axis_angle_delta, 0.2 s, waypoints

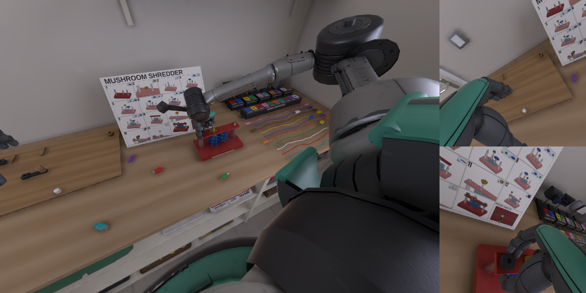R 475 -264 120, -1 -1 -100, 77 -63 0, 35, tips 15 21 124, 24 71 125, 6 72 125, -10 40 66, -21 39 60. L 486 189 278, 0 0 -100, -100 0 0, 96, tips 15 12 123, 21 -106 124, 4 -106 125, -13 -107 122, -28 -104 102. Base. Head -37 46. Camera 80 -49 524, 53 -42 -74, -60 -80 2

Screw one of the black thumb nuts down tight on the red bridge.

right position: 0.3 -0.2 0.1; rotation: -0.01 -0.02 1.00 24.5; gripper: 3.5; thumb: -0.1 -0.1 0.0; index: 0.0 0.0 0.0; middle: 0.0 -0.1 0.0; ring: 0.0 -0.1 -0.1; little: 0.0 -0.1 -0.1
left position: 0.0 0.0 0.1; rotation: -0.28 -0.96 0.05 0.1
base: 0.0 0.0 0.0
head: -0.1 -0.1
